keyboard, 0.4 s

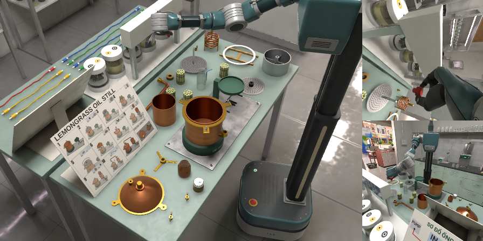R -72 964 1488, 53 71 47, -67 1 74, 11, tips 16 28 124, 16 62 125, 6 45 62, -10 43 56, -22 42 51. Base. Camera 1250, -1 73 69, 100 1 0

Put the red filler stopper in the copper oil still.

> d38 s30 q8 x11
